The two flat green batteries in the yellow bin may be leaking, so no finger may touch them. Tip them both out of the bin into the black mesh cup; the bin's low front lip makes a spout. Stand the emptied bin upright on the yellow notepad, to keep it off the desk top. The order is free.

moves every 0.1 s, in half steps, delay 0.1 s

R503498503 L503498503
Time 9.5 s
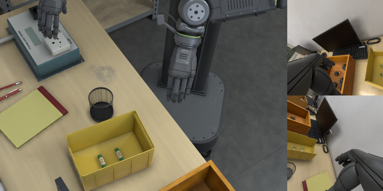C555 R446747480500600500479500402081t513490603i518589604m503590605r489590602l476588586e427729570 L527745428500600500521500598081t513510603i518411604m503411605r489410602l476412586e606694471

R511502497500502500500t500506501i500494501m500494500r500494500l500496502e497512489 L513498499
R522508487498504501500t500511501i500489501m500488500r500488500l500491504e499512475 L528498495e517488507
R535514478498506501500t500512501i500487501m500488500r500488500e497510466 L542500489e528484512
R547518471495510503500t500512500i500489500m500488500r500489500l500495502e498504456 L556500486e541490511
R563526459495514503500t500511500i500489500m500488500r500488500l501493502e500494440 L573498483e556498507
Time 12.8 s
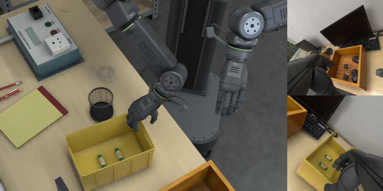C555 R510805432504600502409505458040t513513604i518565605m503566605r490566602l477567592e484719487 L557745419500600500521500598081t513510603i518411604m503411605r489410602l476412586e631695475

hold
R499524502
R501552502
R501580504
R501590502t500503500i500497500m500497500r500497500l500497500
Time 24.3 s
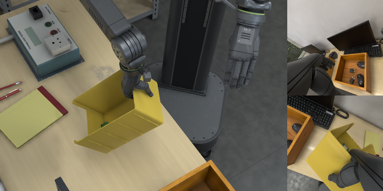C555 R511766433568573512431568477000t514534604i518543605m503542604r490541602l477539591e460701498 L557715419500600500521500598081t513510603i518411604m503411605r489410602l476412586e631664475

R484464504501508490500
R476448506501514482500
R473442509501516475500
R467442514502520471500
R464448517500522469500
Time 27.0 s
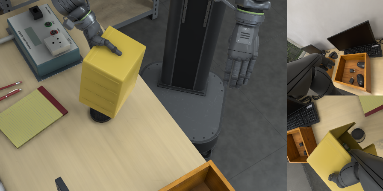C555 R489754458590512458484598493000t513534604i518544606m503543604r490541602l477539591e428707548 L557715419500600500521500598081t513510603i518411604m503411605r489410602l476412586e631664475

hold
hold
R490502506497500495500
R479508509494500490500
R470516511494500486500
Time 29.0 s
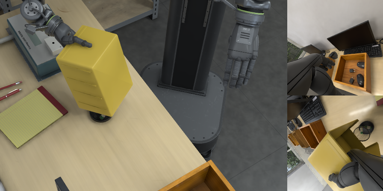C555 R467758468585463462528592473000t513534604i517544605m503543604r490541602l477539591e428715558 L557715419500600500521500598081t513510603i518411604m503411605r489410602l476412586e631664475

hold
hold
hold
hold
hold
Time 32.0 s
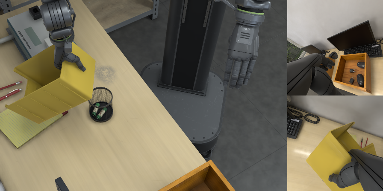C555 R462765452565576504425565485000t512533604i517543605m504543604r490541602l477539591e434700528 L557715419500600500521500598081t513510603i518411604m503411605r489410602l476412586e631664475

R464550527496474538500e499506504
R464558534494474538500
R463568538491474539500
R463578544489474539500
R464590548488474536500
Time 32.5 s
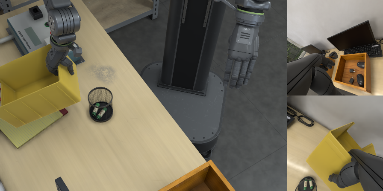C555 R452778458539591512415541467000t512533604i517543605m504543605r490541602l477539591e433701530 L557715419500600500521500598081t513510603i518411604m503411605r489410602l476412586e631665475

R465600551489474534500
R467604551487476532500
R472600548488478528500
R478588542489482524500
R485572531491486518500
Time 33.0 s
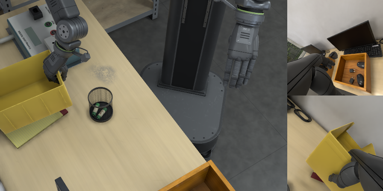C555 R443801468514599509416517448000t512533604i517543605m504543605r490541602l477539591e432709534 L557715419500600500521500598081t513510603i518411604m503411605r489410602l476412586e631665475

R493544519
hold
hold
R501496502
R501496502499500504500
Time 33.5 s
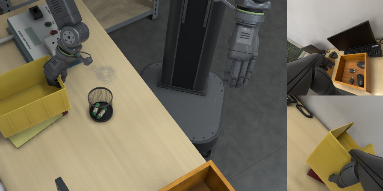C555 R441811472507600507419509443000t512533604i517543605m504543605r490541602l477539592e433714535 L557715419500600500521500598081t513510603i518411604m503411605r489410602l476412586e631665475

R501496502498500506500
hold
hold
R499520504496500507500
R494544507494498513500
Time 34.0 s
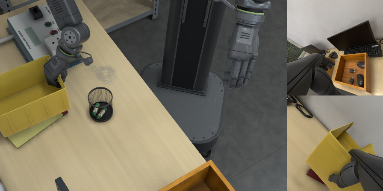C555 R441811472505600507418508443000t512533604i517543605m504543605r490541602l477539592e433714534 L557715419500600500521500598081t513510603i518411604m503411605r489410602l476412586e631665475

R494564507494498513500
R496566505495498511500t501533480i498478487r500497498
R499558504
R501542504
R501522502
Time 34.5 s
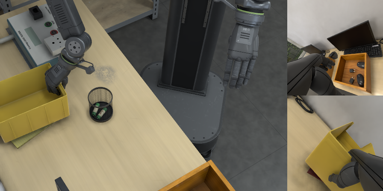C555 R439824473499600504419502442000t512533604i518543605m504542605r489541602l477540592e437723530 L557715419500600500521500598081t513510603i518411604m503411605r489410602l476412586e631665475

hold
hold
hold
hold
R501500502500500500500t499518492i499489495m500498499r501499500
Rt500501500i500499500m500499500r500500501
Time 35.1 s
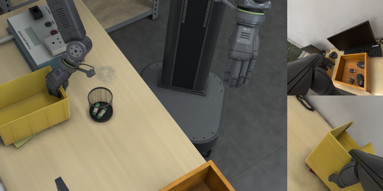C555 R439827473498600504419501442000t512533604i518543605m504542605r489541602l477540592e438725529 L557715419500600500521500598081t513510603i518411604m503411605r489410602l476412586e631665475

Rt500499500i500501500m500501500r500501500l500501500
Rt499499500i499501500m500502500r499502500
Rt499499499i500502499m500503499r500503499l500503500
Rt499498499i500503499m500503500r500503500l499504500
Rt500493500i499510500m500509501r500512500l499512501
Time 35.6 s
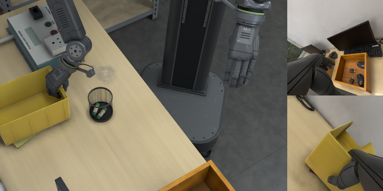C555 R439827473499600504419501442003t513530604i518545605m504545604r489544602l477542591e438724529 L557715419500600500521500598081t513510603i518411604m503411605r489410602l476412586e631665475

Rt500492500m500509501r500511500l499514501
Rt500496500m500507500r501509500l500509500
Rt500499500l501506499
Ri500501500
Rm499501500
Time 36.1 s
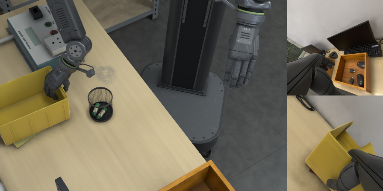C555 R439827473499600504419501442019t512523604i517555605m504555605r490556602l477556592e438724529 L557715419500600500521500598081t513510603i518411604m503411605r489410602l476412586e631665475

R501490502t500495500i500506500m499506500r500505500l500506500
R501470502t500489500i500511500m500511500r500511500l500510500
R501440502t500485500i500515500m500515500r500512501l500515500
R504412501t500483500i500517500m500517500r500514501l500513500
R502392501t500482500i500517500m500517500r500516500l499516496
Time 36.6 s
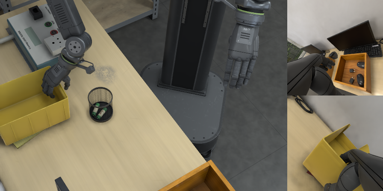C555 R439820473498600504419501442045t512511604i518568606m503568605r490568603l477571592e436722531 L557715419500600500521500598081t513510603i518411604m503411605r489410602l476412586e631665475

R501378502t500482499i500514500m500517500r500518499l499514494e473438538
R501374502t500487499i500510499m500513500r500512499l500508496
R504380501i500506499r500508500l500506497
R502398501i500503499r500504500l499505497
R502420501l499504498
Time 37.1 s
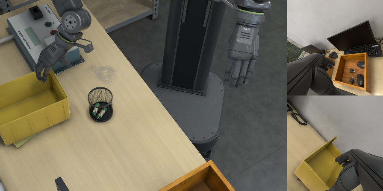C555 R439795473498600504419501442081t512490603i518587605m503589605r489589602l477585587e430709541 L557715420500600500521500598081t513510603i518411604m503411605r489410602l476412586e631664475

R501446502
R501470502
hold
hold
hold
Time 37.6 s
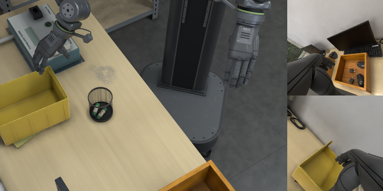C555 R439786473498600504419501442081t512490603i518589604m503590605r489590602l476588586e428705546 L557715419500600500521500598081t513510603i518411604m503411605r489410602l476412586e631665475

hold
hold
hold
hold
hold
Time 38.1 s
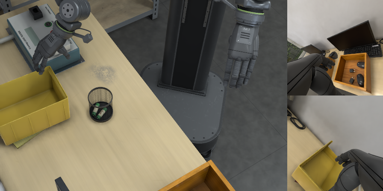C555 R439786473498600504419501442081t512490603i518589604m503590605r489590602l476588586e428705546 L557715419500600500521500598081t513510603i518411604m503411605r489410602l476412586e631664475

hold
hold
hold
hold
hold
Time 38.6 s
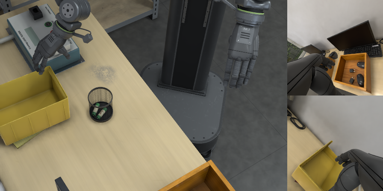C555 R439786473498600504419501442081t512490603i518589604m503590605r489590602l476588586e429705546 L557715419500600500521500598081t513510603i518411604m503411605r489410602l476412586e631664475

done
